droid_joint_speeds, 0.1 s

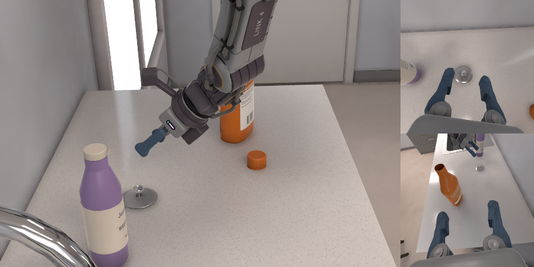R joints 122 58 16 105 -1 -42 51, 350 -219 1186, 1 79 -61, 99 7 10, 72. L joints 84 40 29 100 -20 35 101, 423 207 1038, 68 -23 -69, -37 -93 -6, 47. Torso joints 768. Base. Camera 296 1088 1511, 5 -89 -46, -100 -3 -4

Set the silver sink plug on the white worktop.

[-0.01, 0.00, 0.00, 0.00, 0.00, 0.00, 0.00, 0.00, -0.45, -0.28, 0.33, -0.59, 0.29, 0.01, 0.55, 0.35, 0.000, 0.000, 0.000, 0.00]
